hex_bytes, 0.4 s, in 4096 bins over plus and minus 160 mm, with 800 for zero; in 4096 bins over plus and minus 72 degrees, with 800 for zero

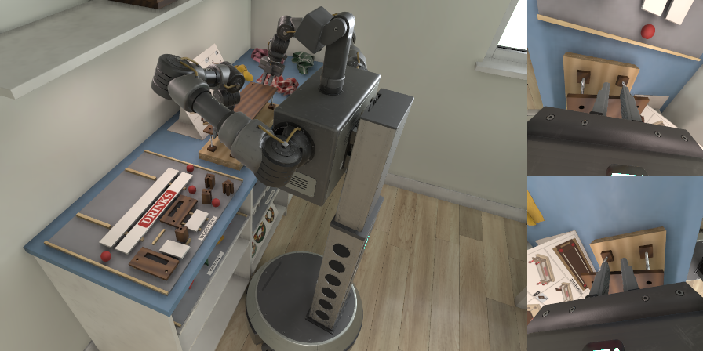R 33 812 1561, -28 96 0, 88 25 -40, 21. L -151 813 1120, -20 96 19, -90 -26 34, 20. Base. Camera 948, 2 67 74, 100 -3 0

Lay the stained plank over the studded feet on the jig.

8178328B38047FC806D0381E7CD8AA7F88017FCD08800800800
